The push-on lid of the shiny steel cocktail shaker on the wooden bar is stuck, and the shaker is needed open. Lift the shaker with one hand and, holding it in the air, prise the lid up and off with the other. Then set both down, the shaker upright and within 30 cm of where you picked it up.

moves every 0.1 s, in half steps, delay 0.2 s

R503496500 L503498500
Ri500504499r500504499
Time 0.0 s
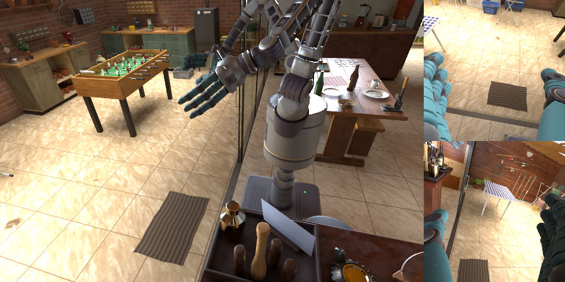C535 R476627623454507412416464541202t500381732i537616735m500616735r463616735e588536695 L478603479414550514513494599202t500620732i537383734m500383734r463383734e627505529

Ri500517493r500517493
Ri500527487r500527487
Ri500531483r500531483 L503496497
Ri500522486r500522486
Ri500520485r500520485
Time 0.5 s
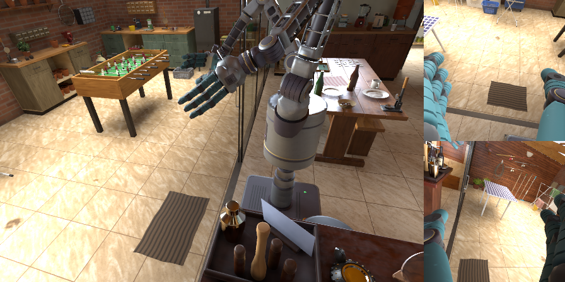C535 R476627623454507412416464541202t500381732i537648720m500616735r463648720e588536695 L478603479414550514513494599202t500620732i537383734m500383734r463383734e627505529

Ri500513489r500513489
hold
Ri500503497r500503497
Le506502492
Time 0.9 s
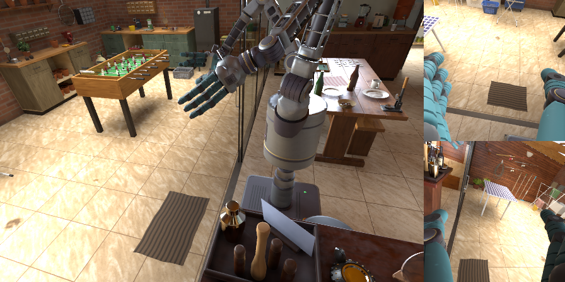C535 R476627623454507412416464541202t500380732i537663707m500616735r463663707e588536695 L478603479415550514513494599202t500620732i537383734m500383734r463383734e627505529

Le517504480
Le523506472
R503496497 Le525506469
Le524506467
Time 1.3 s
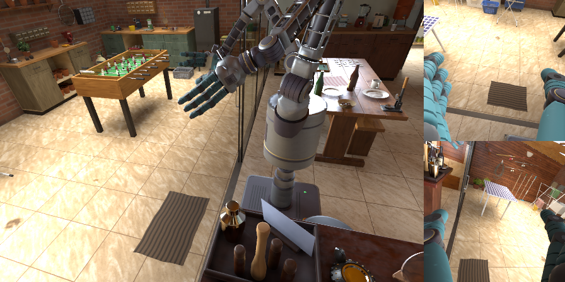C535 R476627623454507412416464541202t500381732i537664707m500616735r463664707e588536695 L478603479414550514513494599202t500620732i537383734m500383734r463383734e630506526

Le524506467
L503496500e523508469
R503498500 Le523508469
Le521510470
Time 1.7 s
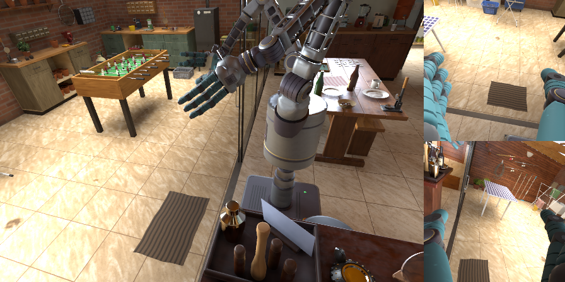C535 R476627622454507412416464541202t500381732i537664707m500616735r463664707e588536695 L478603479414550514513494599202t500620732i537383734m500383734r463383734e635507520

Le521510470
Le520510469
Le520510469
Le518510470
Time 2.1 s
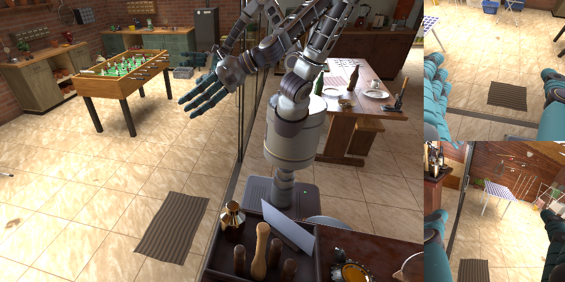C535 R476627623454507412416464541202t500381732i537664707m500616735r463664707e588536695 L478603479414550514513494599202t500620732i537383734m500383734r463383734e640509514

Le518512470
Le517510469
R501496496t500503500m500498500 L503500497500498500500t500497500i500503500m500503500r500503500e516510470
R497492472503498497500t500508500m500492500 L503508475500490497500t500491500i500509500m500509500r500509500e510508476
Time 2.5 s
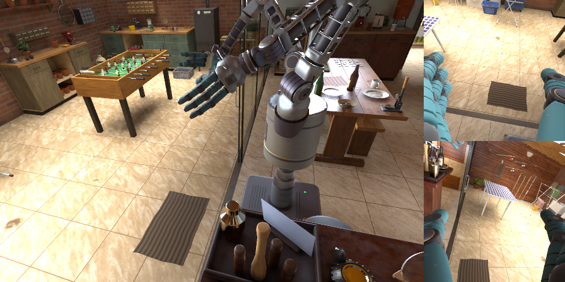C535 R476627623454507412416464541202t500381732i537664707m500616735r463664707e588536695 L478603479414550514513494599202t500620732i537383734m500383734r463383734e644511508

R491488443506494494500t500512500m500488500 L501518451500480494500t500488500i500512500m500512500r500512500e496502490
R489482418510490493500t500510500m500489500 L501526425500468494500t500490500i500511500m500511500r500511500e482492501
R486480410511490491500t500508499m500489499 L498536411500462492500t500492500i500511500m500511500r500511500e467486504
R484478408511490491500t500506499m500489499 L501538405499460490500t500494500i500511500m500511500r500511500e462486499
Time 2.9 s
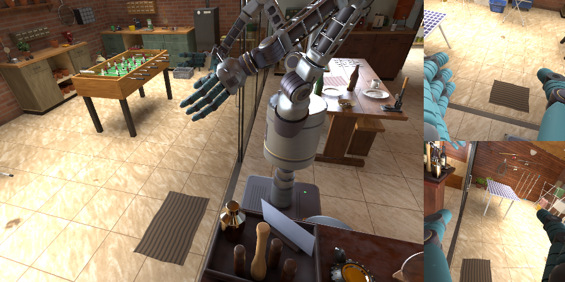C535 R474626613458511410414466537183t500392732i537664707m500604735r463664707e586534691 L477606470415552504500493600183t500608732i537396735m500396735r463396735e644512506

R486480410511492491500t500506500m500489500 L500538404499458490500t500494500i500511500m500511500r500511500e455488494
R487478408511492491500t500507500m500488500 L501536405500458492500t500493500i500511500m500511500r500511500e448486487
R489480410511492491500t500508500m500487500 L500536407499458490500t500492500i500511500m500511500r500511500e441486480
R486480410511490491500t500508500m500488500 L500536404499458490500t500491500i500511500m500511500r500511500e436488473
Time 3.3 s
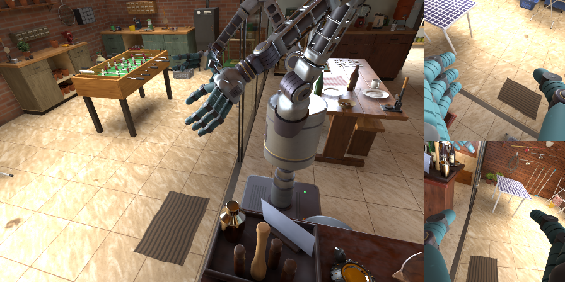C535 R470622592466521408408470527158t500401732i537664707m500587735r463664707e583530684 L477616448422558478469494595159t500599733i537412735m500412735r463412735e635509505

R484480411511490491500t500508500m500488500 L500536407499458490500t500491499i500511500m500511500r500511500e429492469
R486480410511490491500t500509500m500488500 L501534411497458492500t500491499i500511500m500511500r500511500e431496465
R487478411510492493500t500509500m500488500 L506534421499458493500t500490499i500510500m500510500r500510500e429498463
R489480410510492493500t500510499m500488500 L513534436497458494500t500490500i500505500m500505500r500505500
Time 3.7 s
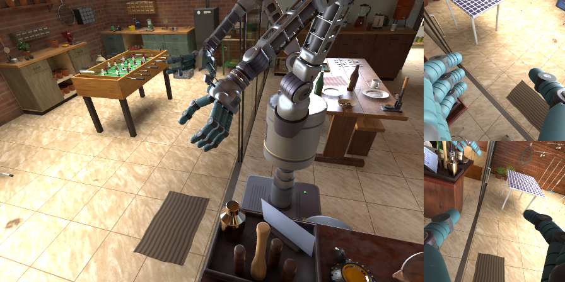C535 R467619573476530408405475517133t500411732i537664707m500572734r463664707e577528675 L477625428435563458443497582134t500588732i537426735m500426735r463426735e621507500

R487478411510492493500t500510499m500488500 L517534446496458496500t500489500i500503500m500503500r500503500
R487480411511492494500t500511500m500488500 L523536458494458497500t500489500
R486480412510492493500t500511500m500488500 L525538466493458499500t500495500i500505500m500505500r500505500
R487480411510492493500t500511500m500488500 L528540474494458500500t500500499i500501500m500501500r500501500
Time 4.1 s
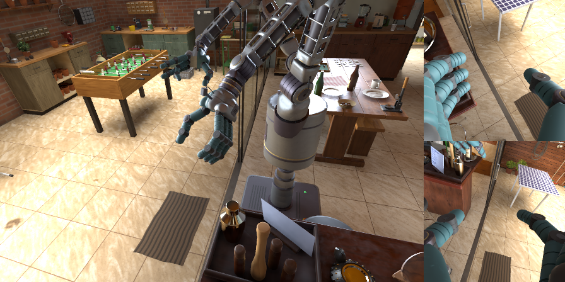C535 R464617557483537409403479510110t500421732i537664707m500559734r463664707e571527666 L480632417450564442424499565120t500577732i537429735m500429735r463429735e608507494

R487480411510492493500t500510500m500495500 L530540479494458500500t500497500
R486480410508492494500t500512500m500495500 L533540484494458500500
R486480410508492494500t500512500 L535540487492458500500
R487480411510492493500t500512500 L535542490493458501500
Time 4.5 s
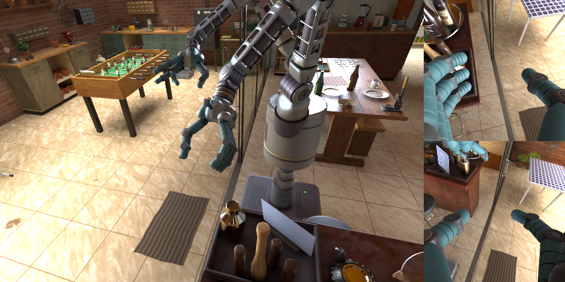C535 R461613536493546411401486500085t500435732i537664707m500549735r463664707e562528654 L487641411471562427407501537115t500574732i537431735m500431735r463431735e593509488

R487480411510492493500t500512500 L535542490493460501500
R487480408508492494500t500502500m500495499 L537544489494460500500
R486480410508492494500t500510498i500494505m500481496r500494505 L540548486494458500500
R486480410507492493500t500504500i500501500m500501500r500501500e455528412 L540556477494458500500
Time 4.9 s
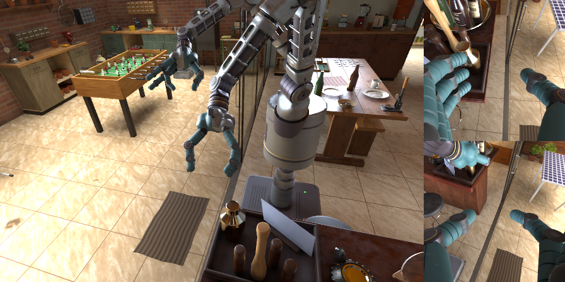C535 R458611520502552414401492493072t500446732i537664707m500546734r463664707e553531639 L493649409490558419401501513114t500573732i537431735m500431735r463431735e576513483

R487480411507492493500t500508499i500499501m500495499r500499501 L538566467494460500500
R490484422507494496500t500501501i500503498m500510502r500503498 L535578453494464500500
R493488439506496497500 L532582445496472499500
R497490469 L524568450497482500500
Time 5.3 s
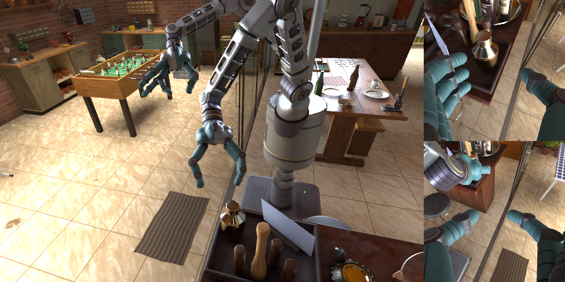C535 R455608502511557419401499486060t500452731i537663708m500540733r463663708e544537622 L501663402512555418401500485114t500573732i537431735m500431735r463431735e556523478

R503492492497500500500 L517546463499492501500
R506492506 L508520483
hold
hold
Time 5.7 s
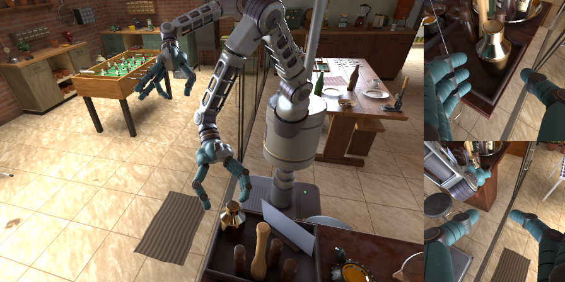C535 R454607497513558419401500485067t500451732i537664707m500546734r463664707e543539618 L505674393521554418403500476114t500573732i537431735m500431735r463431735e545531473

L501496501
L503498500
hold
hold
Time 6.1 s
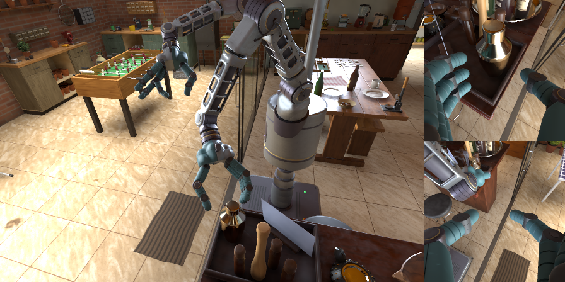C535 R454607497512557419401500485067t500451732i537664707m500546734r463664707e543539618 L505674393520554418403500477114t500573732i537431735m500431735r463431735e546531473

R504492504 L504492504
R506492506 L504492504
hold
R504496501 L504496501
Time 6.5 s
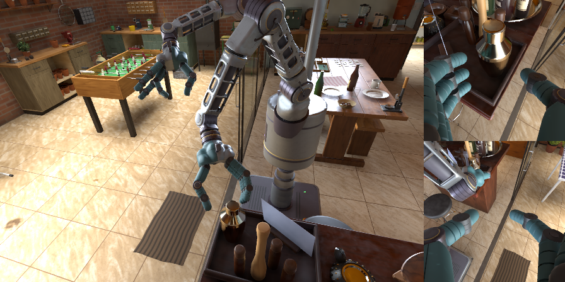C535 R454607498512557419401500485067t500451732i537664707m500546734r463664707e543539619 L505674393519554418403500477114t500573732i537431735m500431735r463431735e546530473

hold
hold
L507508484500496500500
L511520466500492500500
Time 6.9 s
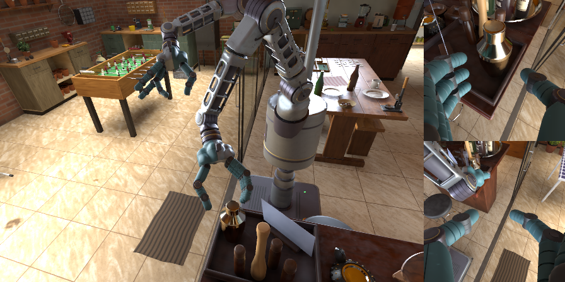C535 R454607498512557419401500485067t500451732i537664707m500546734r463664707e543539618 L505674393519554418403500477114t500573732i537431735m500431735r463431735e546530473

L514530452501492499500
L511530452500494500500
L515526456
L515524462
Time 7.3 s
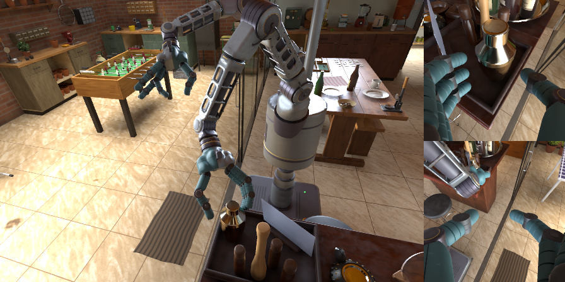C535 R454607498512557419401500485067t500451732i537664707m500546734r463664707e543539618 L507680385524554420404501471114t500573732i537431735m500431735r463431735e542536470

L514518466
L513516473
L510508484
L504500496
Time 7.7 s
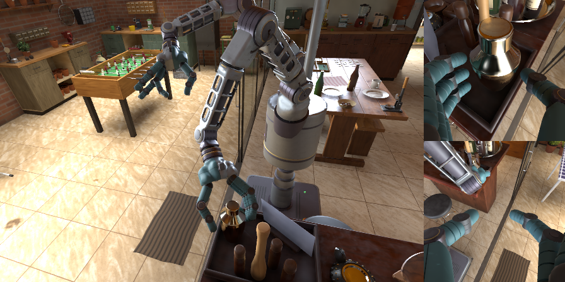C535 R454607498512557419401500485067t500451732i537664707m500546734r463664707e543539619 L509685377525554420404501471114t500573732i537431735m500431735r463431735e539539467

L501494501501500501500
hold
hold
L503496503t500495500i500505500m500505500r500505500
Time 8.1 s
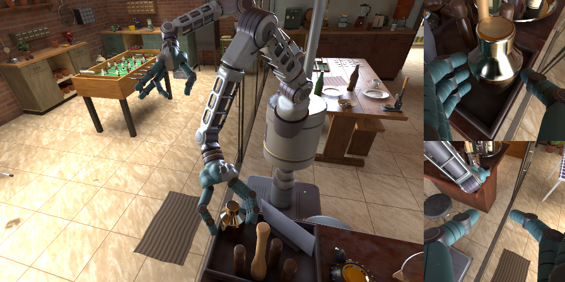C535 R454607498512557419401500485067t500451732i537664707m500546734r463664707e543539619 L509685376524555420404500471114t500573732i537431735m500431735r463431735e540539466

Lt500489500i500511500m500511500r500511500
Lt500488500i500512500m500512500r500512500
Lt500488500i500512500m500512500r500512500
Lt500488500i500512500m500512500r500512500
Lt500488500i500512500m500512500r500512500
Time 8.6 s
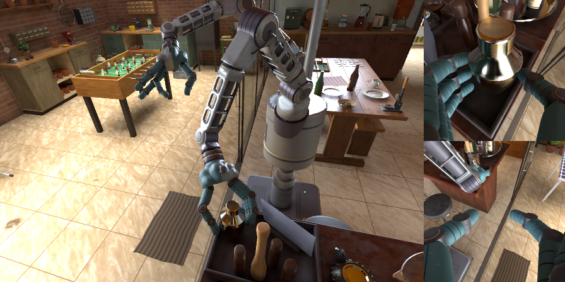C535 R454607498512557419401500485067t500451732i537664707m500546734r463664707e543539618 L509685377524555420404500471093t500563732i537441735m500441735r463441735e540539466

Lt500494500i500512500m500512500r500512500
Lt500490498i500503499m500506499r500503499
Lt500478495i500507498m500511497r500505498
Lt500468491i500512496m500516496r500509497
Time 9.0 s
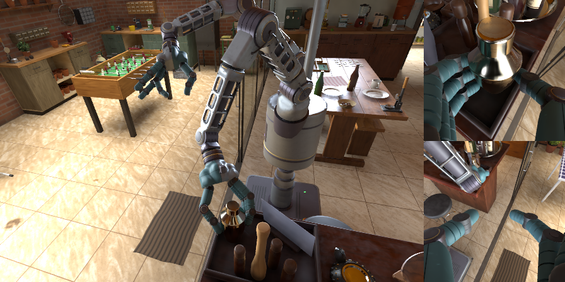C535 R454607498512557419401500485067t500451732i537664707m500546734r463664707e543539619 L509685377524555420404500471079t500556732i537452735m500449736r463456735e540539466

Li500514497m500518496
Lt500469492i500519496m500523495r500510498
L503478500
L500450500
